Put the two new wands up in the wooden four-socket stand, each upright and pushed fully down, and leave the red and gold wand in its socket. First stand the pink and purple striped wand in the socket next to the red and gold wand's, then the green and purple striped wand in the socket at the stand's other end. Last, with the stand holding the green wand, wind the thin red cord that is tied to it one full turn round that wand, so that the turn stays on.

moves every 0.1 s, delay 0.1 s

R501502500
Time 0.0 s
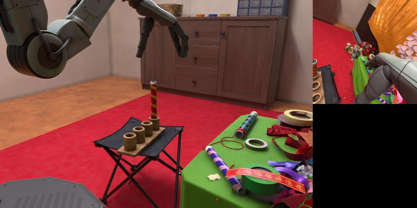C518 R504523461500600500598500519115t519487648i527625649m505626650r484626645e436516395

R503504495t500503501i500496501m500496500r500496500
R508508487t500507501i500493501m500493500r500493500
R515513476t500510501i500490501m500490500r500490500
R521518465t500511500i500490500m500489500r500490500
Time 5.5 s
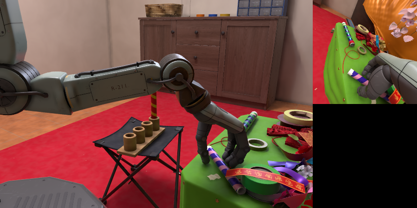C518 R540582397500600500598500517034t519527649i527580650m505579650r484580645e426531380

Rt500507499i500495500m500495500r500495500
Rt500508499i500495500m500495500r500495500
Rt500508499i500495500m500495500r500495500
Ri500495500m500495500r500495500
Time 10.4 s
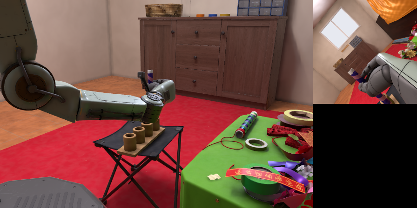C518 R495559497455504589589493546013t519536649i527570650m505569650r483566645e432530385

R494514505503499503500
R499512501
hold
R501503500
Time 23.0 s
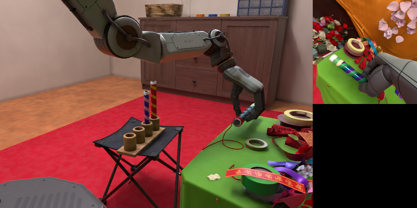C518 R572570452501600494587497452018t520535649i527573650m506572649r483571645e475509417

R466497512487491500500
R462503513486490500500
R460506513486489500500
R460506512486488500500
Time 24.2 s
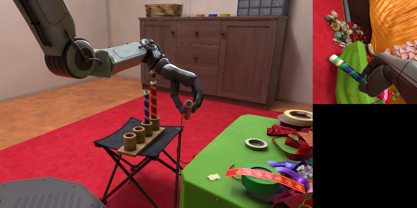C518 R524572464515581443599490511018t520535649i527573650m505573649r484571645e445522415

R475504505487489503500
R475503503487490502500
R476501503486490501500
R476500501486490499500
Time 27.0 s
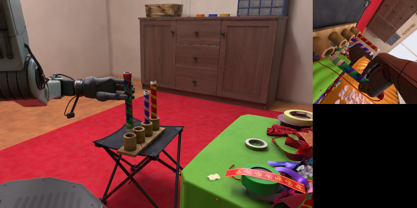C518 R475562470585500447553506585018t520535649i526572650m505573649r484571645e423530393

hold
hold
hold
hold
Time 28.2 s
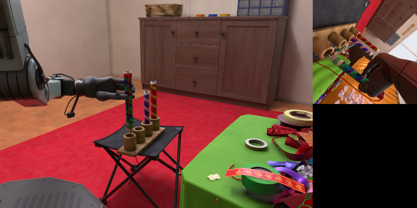C518 R475562470585500448552506585018t520535649i526572650m505573650r484572645e423530393

hold
hold
hold
hold
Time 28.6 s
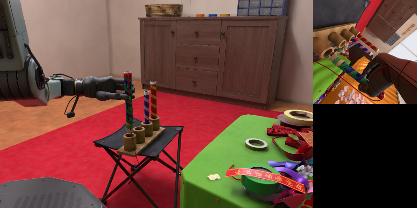C518 R475562470585500448552506585018t520535649i526572650m505573650r484572645e423530393

hold
hold
hold
R500505500
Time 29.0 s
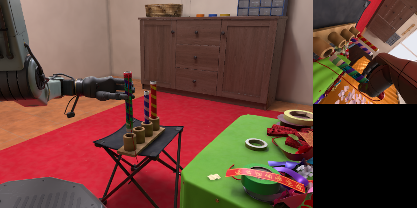C518 R475562470585500448552506585018t520535649i526572650m505573650r484572645e423530393

R500510500501500501500
R500513501
R500515501
R500516501
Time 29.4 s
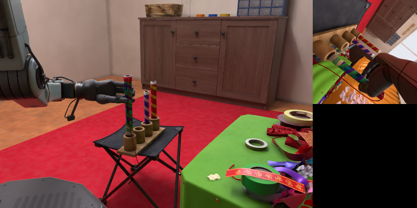C518 R475566470585501448552505585018t520535649i526572650m505573650r484572645e422529395

R501517500
R501519500t500528490
R500520500
R500520500
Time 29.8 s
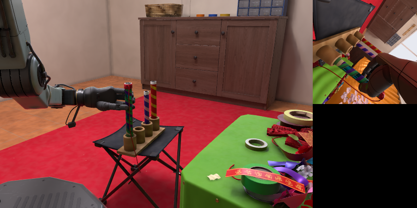C518 R475573470585501448552505585018t519535649i526572650m505573650r484572645e422529399

R501520499
R501517499
R500514500
R500511500
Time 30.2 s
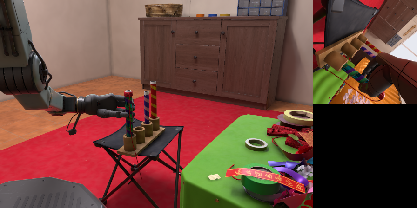C518 R475580470585501448552505585018t519535649i526572650m505573650r484572645e421528402

R501508500
hold
hold
Rt502521494i500484495m500496499r500497499
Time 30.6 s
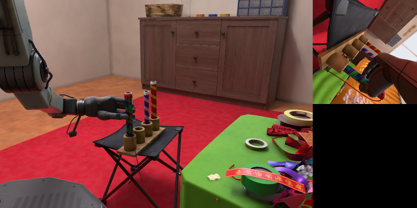C518 R475581470585501448552505585018t518535649i526572650m505573650r484572646e421528403

Rt501507499i500495499m500499500r500499500
Rt500499500i500501500m500501500r500501500
hold
Ri500501500m500501500r500501500
Rt501500500m500501500r500501500
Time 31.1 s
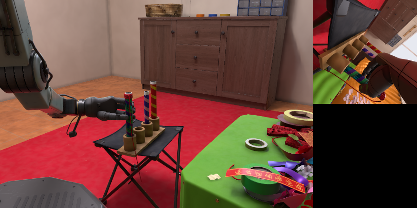C518 R475582470585501448552506585022t517533649i526575651m505574650r484573646e421528403

R500502500t501498500i500503500m500503500r500503500
Rt502494500i500508499m500507500r500509500
Rt502492500i501512499m500510500r500510500
Rt501491500i501512500m500511500r500511500
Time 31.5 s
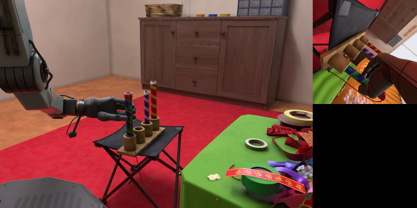C518 R475582470585501448552506585038t519526649i526584650m505583650r484582646e421528403

Ri501508500m500509500r500510500
Rt500497500
hold
Rt501500500
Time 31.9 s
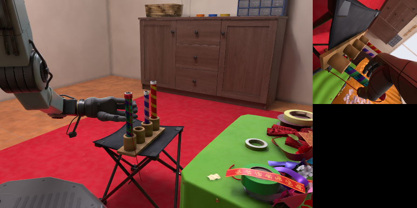C518 R475582470585501448552506585048t519522649i527590650m505590650r484591646e421528403

R500501501
R497500502
R493498505
R487496509
R484494511
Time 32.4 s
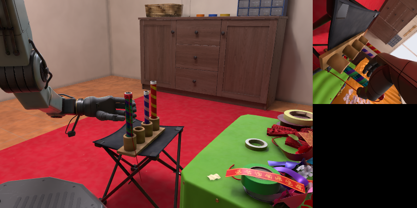C518 R472580471585501448552505585048t520522649i527590650m505590650r484591646e420527405

R486495509
R491497506
R496499503
hold
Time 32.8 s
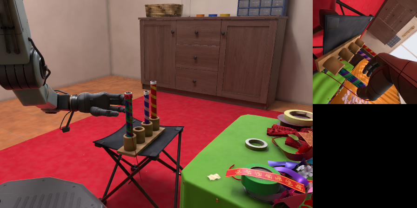C518 R467578475585501448552505585048t520522649i527590650m505590650r484591646e418526407

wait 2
Rt500496500i500505501m500495497r500498499
Rt500486502i498516502m501479485r500484492
Rt500475501i495528500m502465462r501464472
Rt500474499i493528498m502471451r503461450
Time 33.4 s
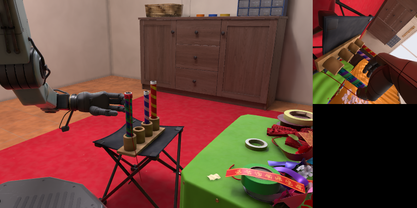C518 R467578475585501448552506585055t519514650i526600652m505575641r483580641e418526408

Rt500478497i495516497m502485458r505477447
Ri497509497m501497482r502494464
Ri499504499m501498492r499498487
Rm500500496r500500494
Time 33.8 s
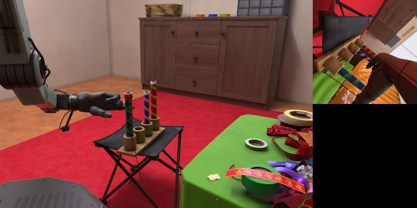C518 R467578475585501448552505585081t519488648i520624648m508553594r487549583e418526408

hold
hold
R497509493503500501500t500506501i500498501
R494517485507500502500t500509501i500495501
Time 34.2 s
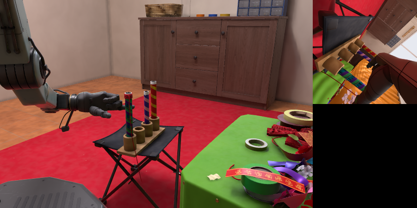C518 R466579473585503448552504585081t519488648i520625648m508553590r487549580e418527407

R491525475511499503500t500511501i500492502
R489530469514499504500t500511500i500491500
R492532467515500504500t500511500i500493499
R497531468516501505500t500511500
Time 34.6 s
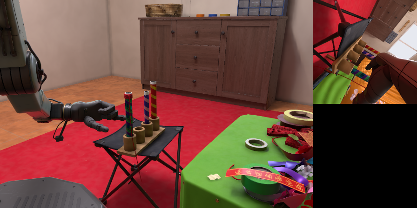C518 R462590463585515450551492586063t520501649i520613651m508553590r487549579e419529397

R503528469516502506500t500511500i500495499
R509525471516502506500t500511500i500492500
R515522474516503506500t500511500i500490500
R518520476516504507500t500510500i500489500
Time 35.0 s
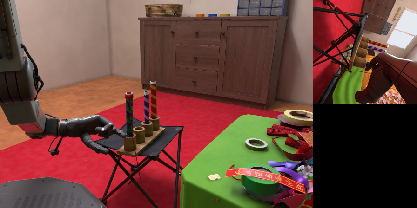C518 R464602449582534455554475580045t520514649i520605650m508553590r487549579e422530386

R520516478516504507500t500509500i500489500
R522512481515504507500t500508500i500489500
R523509484515505507500t500508500i500489500
R522507487515505507500t500509500i500489500
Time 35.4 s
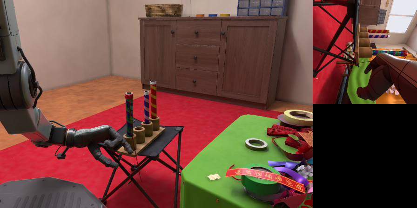C518 R474610439573556461565463567025t519526649i520589650m508553590r487549579e425530374

R520504488515505506500t500509500i501489500
R519502489515506506500t500501500i500498500
R517500491515507506500t501510498i501489498m500500497r500500498
R514498493515507505500t500501500i500498500m501500500r499500500
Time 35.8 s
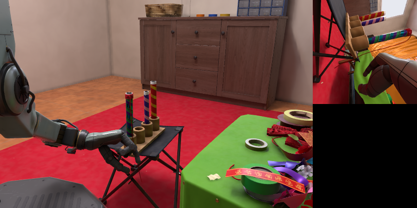C518 R481611435564570468573457552015t519533649i521582650m508553590r487549579e424530365

R510497494515507505500t500502500i500497500m500500501r500500501
R508498495515507505500t500503499i500497499m500500501r500500501
R505499497515507504500t501515496i502486496m500500497r500500497
R502499498515508505500t500499501i500500501m499500500r500499500
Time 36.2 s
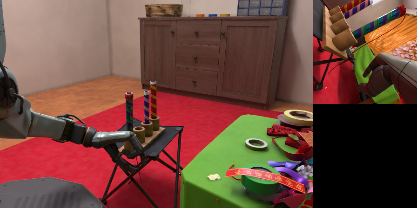C518 R485610433554581479582453533007t520538648i521576649m508552589r487549580e422529360

R500500499514508505500t500502500i500499500m500500499r500500499
R499502501514508505500t499491502i499507502m500500502r500500502
R497504502514508506500
R495505502514508506500i499504501
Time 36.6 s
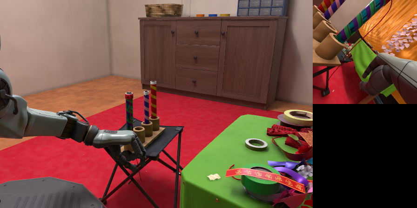C518 R484610433545589493589456511005t520539648i521574649m508552589r487548579e421528357

R495507503514508506500
R495508504514508506500
R495509504514508507500
R495511504514507507500
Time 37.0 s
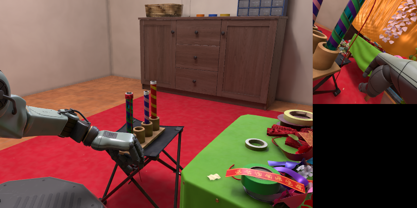C518 R482613435537593508593464491009t519536648i521576650m508552590r487548580e421528357

R496512504514507507500
R497513505515507507500
R498512505515508507500
R499512505514508507500
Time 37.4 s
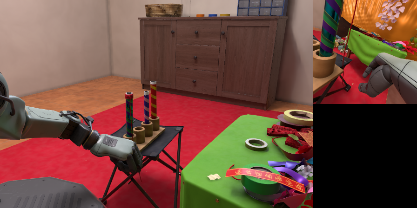C518 R480618438528592526594478473009t519536648i521576650m508552590r487548580e420528357

R501512505514507507500
R502513505514507506500
R503514508511506505500
R505514511508504504500
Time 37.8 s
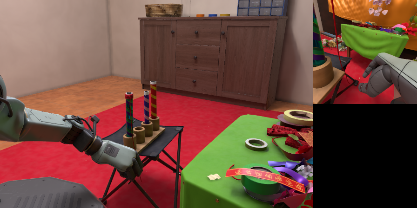C518 R480623441523587544591496459009t519536648i521576650m508552590r487548580e419528359

R505512511504502502500
R505510510501501501500
R503506506
hold
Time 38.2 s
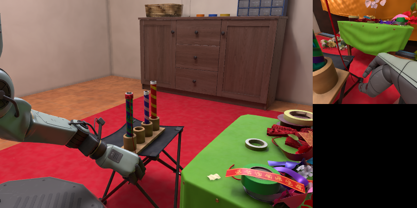C518 R482627446522586547590500457009t519536648i521576650m508552590r487548580e420529364

hold
R502504503
R503507507
R504509510
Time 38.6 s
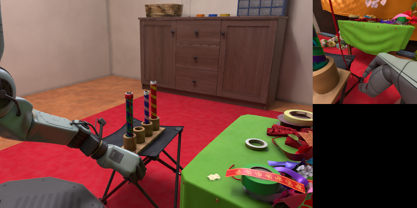C518 R482628447522586546590500457009t519536648i521576650m508552590r487548580e420530366

R505510512
R506511512
R506510511
R504508508
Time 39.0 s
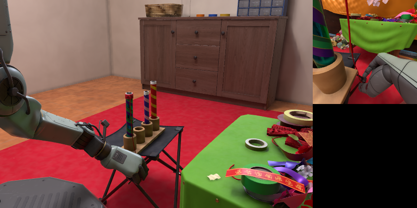C518 R485632452522586547590500457009t519536648i521576650m508552590r487548580e423530373

R503505505
R501504502
hold
hold
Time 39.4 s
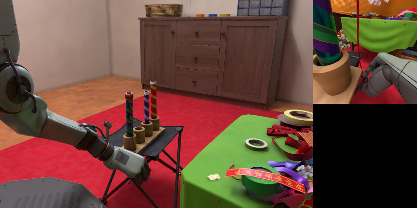C518 R485633453522586546590500457009t519536648i521576650m508552590r487548580e423530376

Rt500501500i500500501
Rt500505500i500496500
hold
Rt500504500i501494500
Rt500504500i501495500
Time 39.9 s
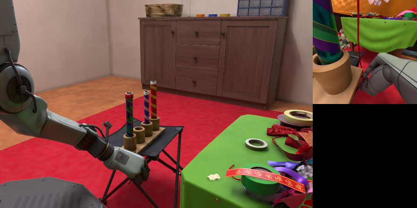C518 R485633453522586546590500457002t519541648i521572650m508552590r487548580e423530376

Ri501496500
Rt500504500i501495500
Rt500504500i500495500
Rt500504500i500495500
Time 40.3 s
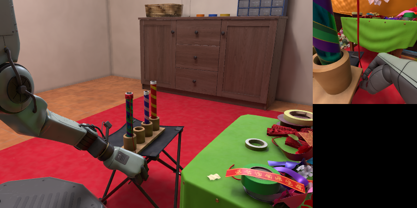C518 R485633453522586546590500457000t520545649i522566650m508552590r487548580e423530376

Rt500504500i500495500
Rt500504500i501495499
Rt500505500i501494499
Rt500505500
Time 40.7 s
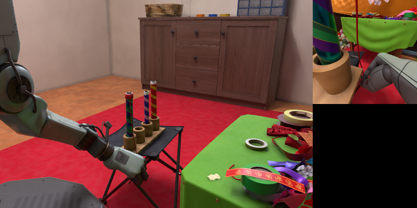C518 R485633453522586546590500457000t520548649i522563651m508552590r487548580e423530376

Rt500506500
Rt500504499i501497499
Rt500508497i501493498m500500498r500500499
Rt501511496i502488496m500499496r500500496
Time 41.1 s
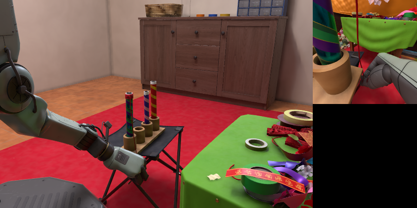C518 R485633453522586546590500457000t520549649i523564651m508552589r487548579e423530376

Rt501512496i502487496
Rt501512496m500500496r500500496
Rm500500496r500500497
Rm500500496r500500497
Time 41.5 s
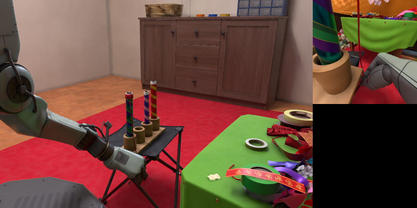C518 R485633453522586546590500457000t520549649i523563651m508552583r487549574e423530376

Rm500500496r500501497
Rm500500496r500501497
Rm500500496r500501497
Rr500501497
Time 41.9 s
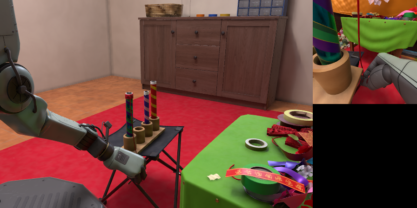C518 R485633453522586546590500457000t520549649i523563651m508552579r487550571e423530376

R500499499m500501498r500501497
R498495497499499500500m500501498r500501498
R495489493498498501500m500502498r500501498
R492482489497497501500
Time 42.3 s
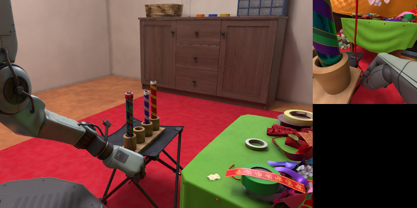C518 R483629451521587545591500459000t520549649i523563651m508554576r487551567e422530371

R492475489496495501500
R495470492495493501500
R503465497493493501500
R510460503492492500500
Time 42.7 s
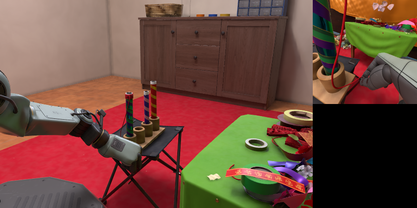C518 R482614448515591539595498468000t520549649i523563651m508554576r487551567e417528360

R515458508492492500500
R518458511492491501500
R520459515491490501500
R521459519491488501500
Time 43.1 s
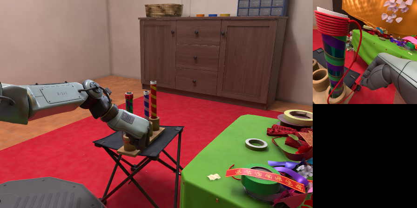C518 R489597452510595530598496481000t520549649i523563651m508554576r487551567e416529362

R520461524492487501500
R518464528493487501500
R514467532493487501500
R509470535494487501500
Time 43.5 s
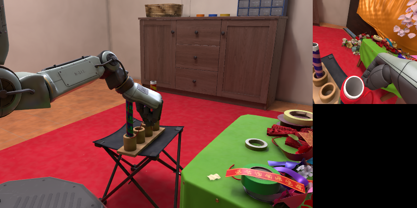C518 R497578465502598519600497503000t520550649i523563651m508554576r487551567e421530374

R502472537495487501500
R496473537495487500500
R487474532495488500500
R478475525494490500500
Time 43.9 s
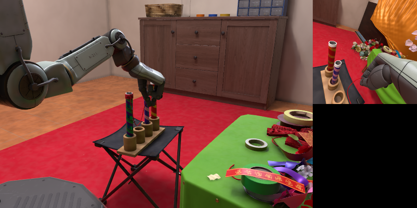C518 R494567478500599512598498520000t520550649i523563651m508554576r487551567e428530386

R470479518495490500500
R466484513496490500500
R463490506497491500500
R461495500497492500500
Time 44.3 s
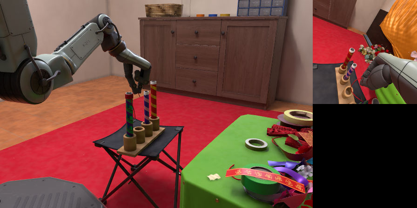C518 R476558484500600505593498536000t520550649i523563651m508554576r487551567e428530389

R461500491497493500500
R464502481498494500500
R473503471499495500500
R483505464499496501500
